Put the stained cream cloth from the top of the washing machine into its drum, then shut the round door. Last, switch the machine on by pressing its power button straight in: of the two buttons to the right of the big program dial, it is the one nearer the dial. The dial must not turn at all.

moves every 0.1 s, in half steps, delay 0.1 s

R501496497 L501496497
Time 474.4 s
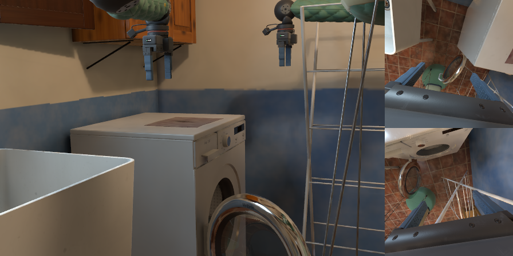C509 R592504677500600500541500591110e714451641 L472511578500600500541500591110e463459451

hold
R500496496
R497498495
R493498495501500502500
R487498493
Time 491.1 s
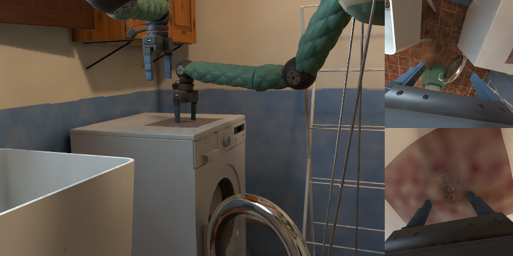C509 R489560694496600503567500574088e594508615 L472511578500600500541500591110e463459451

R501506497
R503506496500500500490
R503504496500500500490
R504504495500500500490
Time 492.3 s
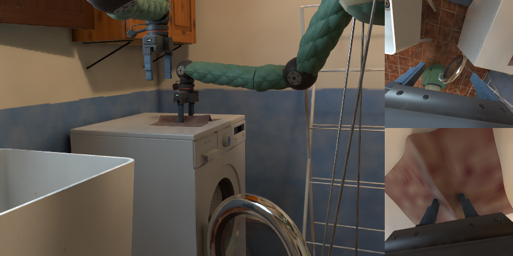C509 R490560693496600504567500574049e594509615 L472510578500600500541500591110e463459452

hold
R505504493500500500490
R505504493500500500490
R505504493500500500493
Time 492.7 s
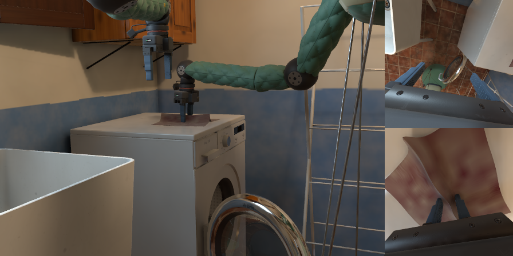C509 R491560693496600504567500574029e595509614 L472511578500600500541500591110e463459452

hold
R504504495499500498490
R506504494
R503504494500500500496
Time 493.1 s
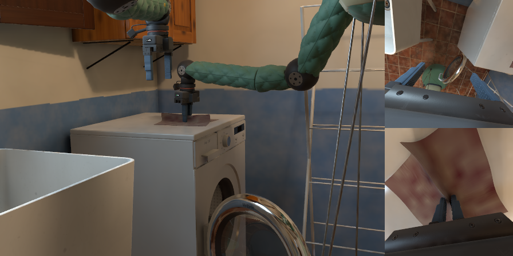C509 R491560692496600503567500574012e595509614 L472510578500600500541500591110e463459452

R505504493
R505504493500500500495
hold
hold
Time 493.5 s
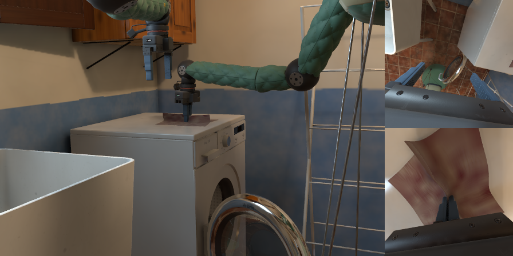C509 R491560692496600503567500574002e596510614 L472511578500600500541500591110e463459452

R505506493
hold
hold
hold
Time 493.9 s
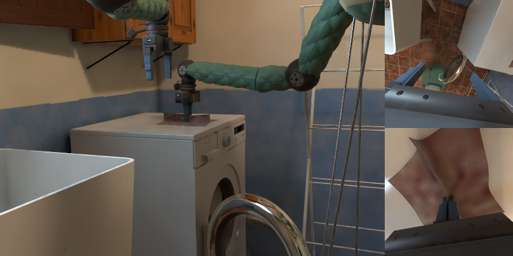C509 R492560692496600503567500574002e596510614 L472510578500600500541500591110e463459452

R503482496500500500504
R505462493501500502500
R508432489505500504500
R513412482506498506500
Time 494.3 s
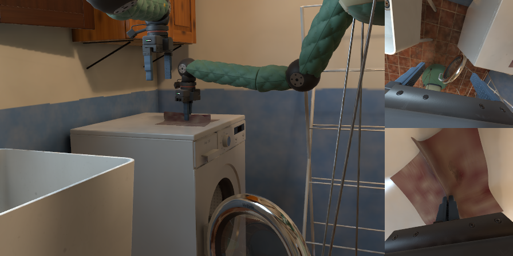C509 R492557692496600504567500574002e597510614 L472511578500600500541500591110e463459452

R518394474508498511500
R527398465513498516500
R532404455517498523500
R538412448521496525500
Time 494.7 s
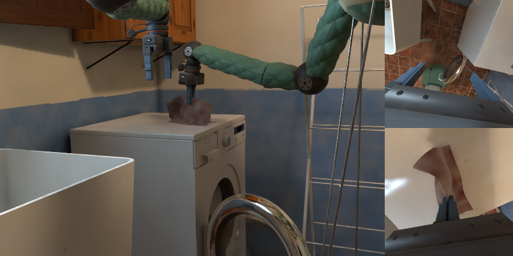C509 R495538687488599510566500575002e605514612 L472510578500600500541500591110e463459451

R541424441522496527500
R546436438522496529500
R554454432522496529500
R563470427522496527500
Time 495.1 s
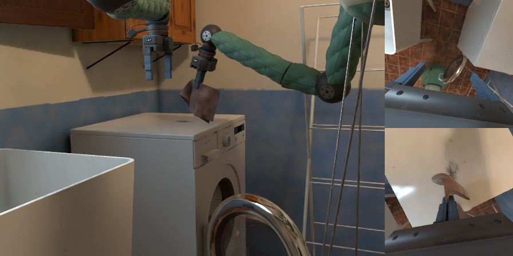C509 R504522676469592524564501577002e621521603 L472510578500600500541500591110e463459451

R571492425521498525500
R574508428517498523500
R576524431515498519500e603520410
R576534431513496516500e605512404
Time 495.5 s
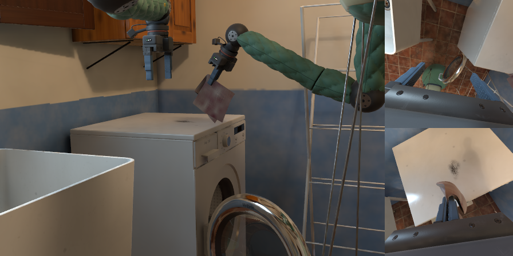C509 R517520661453581536563501578002e645528587 L472510578500600500541500591110e463459452

R576542434512496514500e602502408
R572544440508498511500e596494413
R569548442507500510500e589490417
R563546448507500510500e580486425
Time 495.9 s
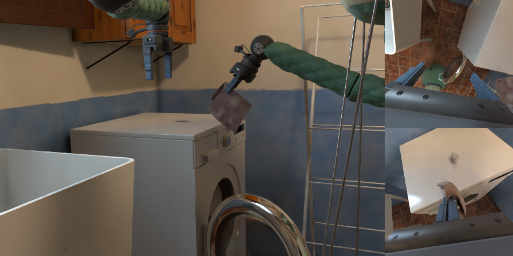C509 R533528648445572541561501579002e668529566 L472510578500600500541500591110e463459452

R551538456506498506500e562486439
R541530466503498505500e544488456
R528522476
R519516485501500502500
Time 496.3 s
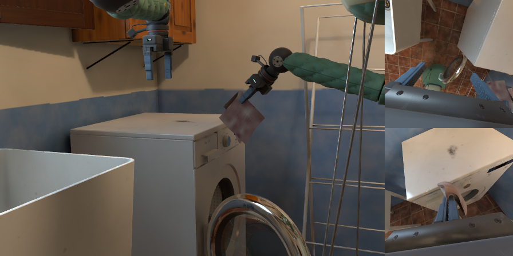C509 R544536639441568544560501580002e683525552 L472510578500600500541500591110e463459452

hold
R504500495
hold
hold
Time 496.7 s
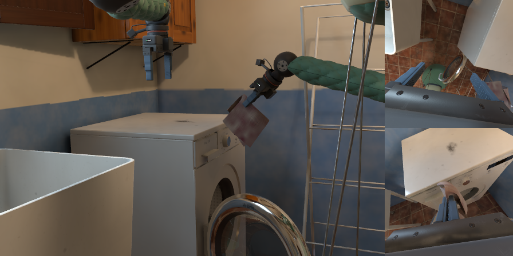C509 R546539637440567544560501580002e686524549 L472511578500600500541500591110e463459452

hold
hold
hold
R502498499
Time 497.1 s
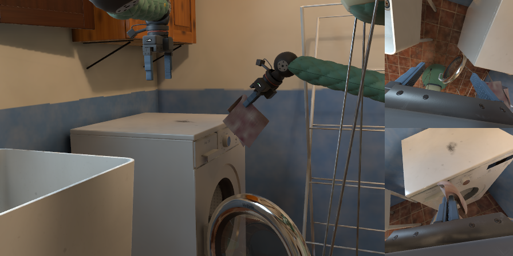C509 R546539637440567544560501580002e686524549 L472510578500600500541500591110e463459452

hold
hold
hold
hold
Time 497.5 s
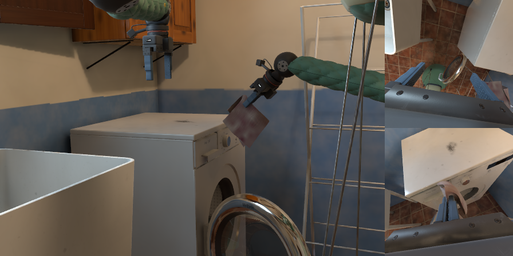C509 R547539637440567544560501580002e686524549 L472511578500600500541500591110e463459452

hold
hold
hold
hold
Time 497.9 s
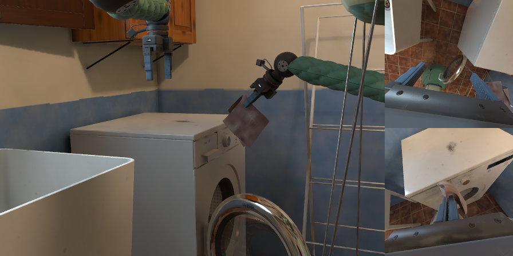C509 R547539637440567544560501580002e686524549 L472511578500600500541500591110e463459452

hold
R501498497
R501502497 L501502497
R501512497e492518507 L501512497e500516504
R501522497e492530507 L503522496e500528504
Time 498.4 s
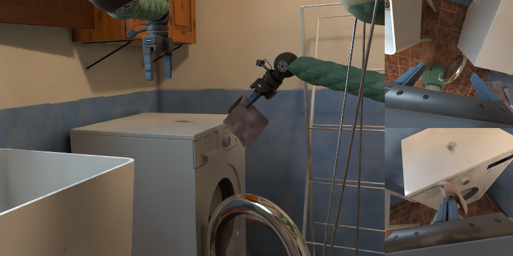C509 R546539637440567544560501580002e686524549 L472511578500600500541500591110e463459452

R501530497e492542507 L503532496e500538504
R501536497e491544505 L501538497e500542504
R501546497e493546504 L501546497e503546505
R501550497e494546501 L501550497e503548505
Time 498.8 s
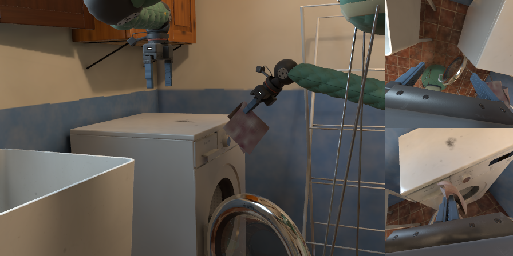C509 R547546637440567544560501580002e686531549 L472518578500600500541500591110e463466452

R501546497e493546504 L501546497e503546505
R501538497e494544506 L503538496e500542504
R501538497e494546506 L503538496e500544504
R501538497e493546504 L501540497e500544504
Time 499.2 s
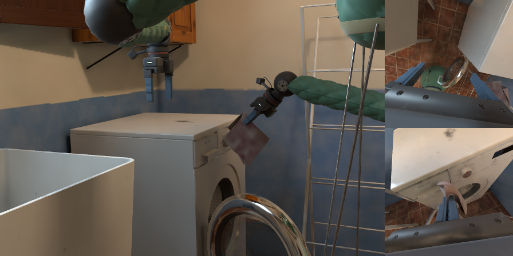C509 R546557637440567544560501580002e687540549 L472528578500600500541500591110e463475452

R501536497e491546505 L501538497e501544506
R502538499e493546504 L502540499e501544506
R502538499e494546506 L502540499e500544504
R501542497e494546506 L501542497e502544504
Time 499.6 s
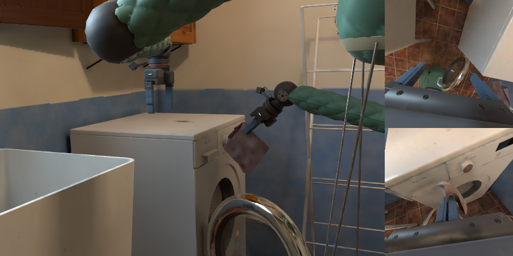C509 R547565637440567544560501580002e686548549 L472537578500600500541500591110e463484452

R501538497e493546504 L501538497e502542504
R501538497e493546504 L501538497e502544504
R501536497e492546507 L501536497e500542504
R501538497e494546506 L501538497e500544504
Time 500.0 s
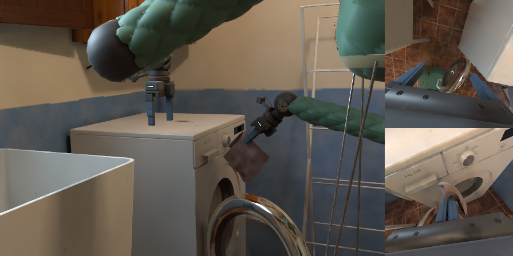C509 R547574637440567544560501580002e686557549 L472546578500600500541500591110e463493452

R501542497e493546504 L501542497e502546504
R499540498e493546504 L501540497e502544504
R499538498e493544504 L501538497e500542504
R502534499e494544506 L501536497e500540504
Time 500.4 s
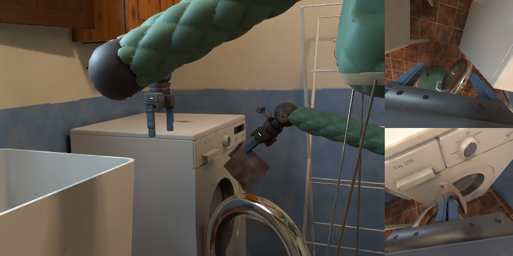C509 R546583637440567544560501580002e686566549 L472555578500600500541500591110e463502452

R502538499e496546505 L504540498e502544504
R501538497e494546506 L504538498e500544504
R501542497e493548504 L501542497e502546504
R501540497e493546504 L499540498e502544504
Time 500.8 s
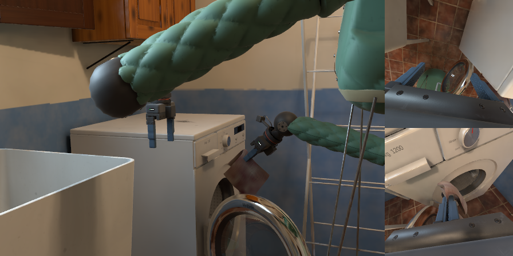C509 R547592637440567544560501580002e686575549 L472563578500600500541500591110e463510452

R502538499e493544504 L501538497e502542504
R501536497e494544506 L501536497e500542504
R501532497e494544506 L501532497e500542504
R499524498e493544508 L502524499e500538504
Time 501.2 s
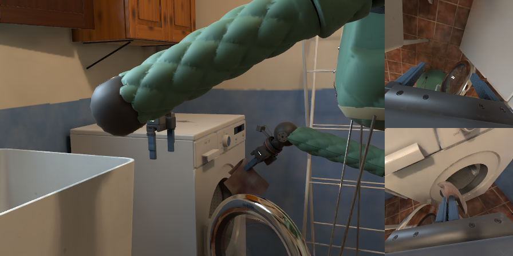C509 R547601637440567544560501580002e686584549 L472572578500600500541500591110e463519452

R500516500e492532507 L502516499e500526504
Re494516506 L501506497
hold
hold
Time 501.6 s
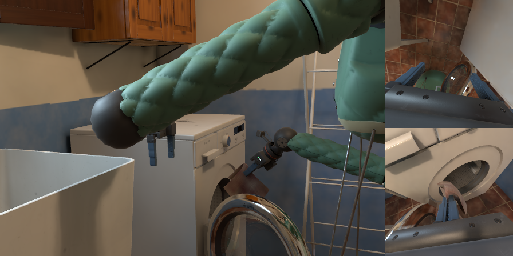C509 R546605637440567544560501580002e686590549 L472576578500600500541500591110e463524452

hold
hold
R504516503503500501500
R509538509504500503500
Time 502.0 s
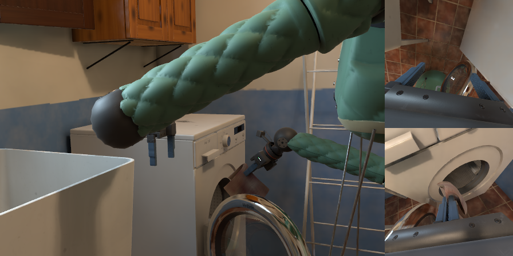C509 R546605637440567544560501580002e686590549 L472576578500600500541500591110e463524452

R511562519506500506500
R507580530507498508500
R500590538507498510500
R493594545508498511500
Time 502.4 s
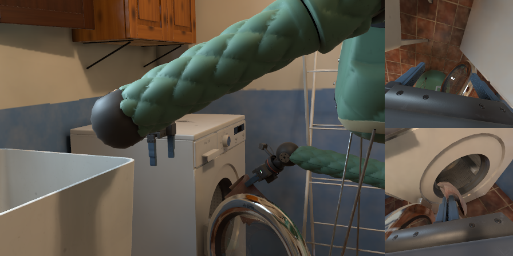C509 R548619642437563546560501580002e688589549 L472576577500600500541500591110e463524452

R483590548508498514500
R478588551509496516500
R471584555509496516500
R464578556508496514500
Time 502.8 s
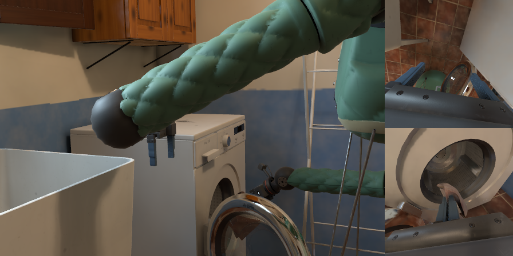C509 R544639653430553548558502582002e686589555 L472576578500600500541500591110e463524452

R454572557504498511500
R447570561503498510500
R439564560503498505500
R437558559
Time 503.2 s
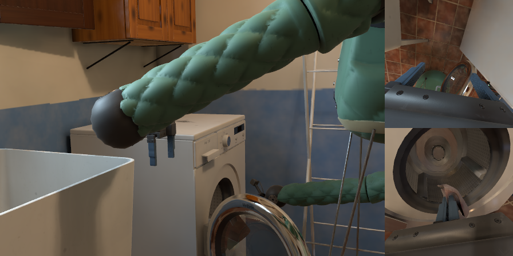C509 R534655665425546549556504583002e676591569 L472576578500600500541500591110e463524452

R430554559
R427550558499502498500
R425546559500502496500
R424544557499502494500
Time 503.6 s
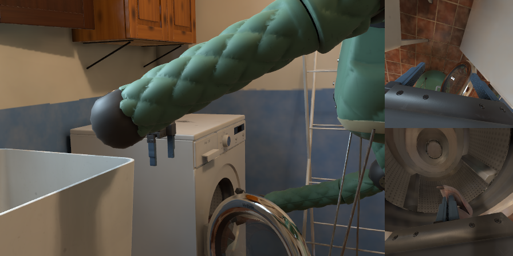C509 R519667678426545549557504582002e658592583 L472576578500600500541500591110e463524452

R420542557499502494500
R419540556498502492500
R417538557497502490500
R418536554495504491500
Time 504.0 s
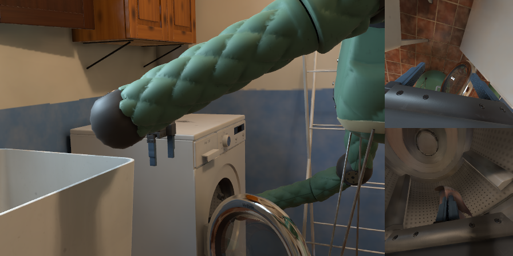C509 R502677690428549550558502582002e635591595 L472576578500600500541500591110e463524452

R425532550496504493500
R438524541498502492500
R454514532498502492500
R472506520497502495540
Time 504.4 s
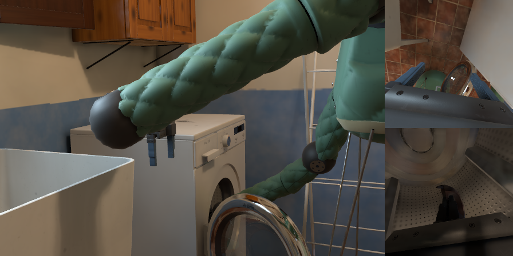C509 R487684701432554550559500581002e609583607 L472576578500600500541500591110e463524452

R489500506499500498540
R497494499502500499540
R501494493500500500540
R498494492500500500540 L502498499
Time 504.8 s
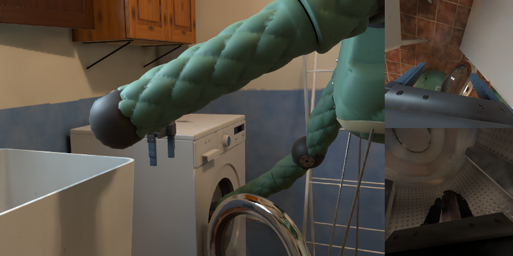C509 R485685703433555550560500580042e600578611 L472576578500600500541500591110e463524452

hold
hold
R502494495 L501496497
L501496497
